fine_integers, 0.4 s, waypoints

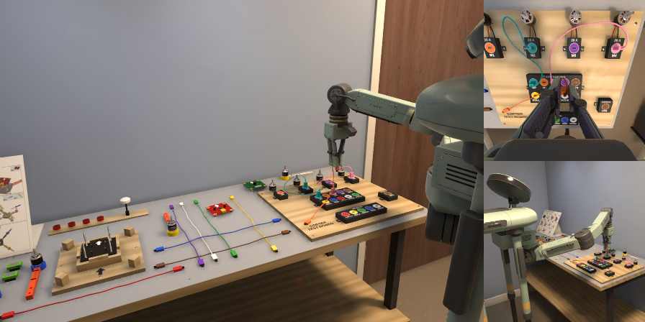R 763 -113 143, 1 0 -100, -1 -100 0, 12. Base. Camera -172 634 539, 88 -35 -31, -38 -92 -5
76287,-11349,14316,31392,-117,103,1196,0,0,0

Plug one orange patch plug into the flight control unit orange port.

74743,-5253,11370,31412,-118,50,691,18,24,0
